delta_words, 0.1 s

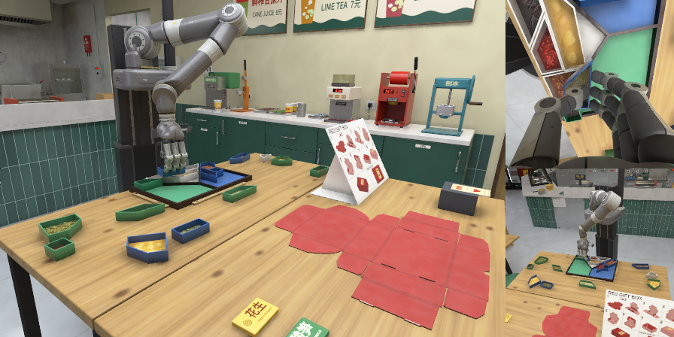R -310 352 1213, 6 100 -6, 65 -8 -76, 0, tips 0 -11 175, 30 9 178, 0 10 178, -30 9 178. Base. Camera 448, 1 28 96, 100 -2 0

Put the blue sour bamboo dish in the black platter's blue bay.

R right 0 tipaway 0t500517492i500492497m500493497r500492497 B496500500
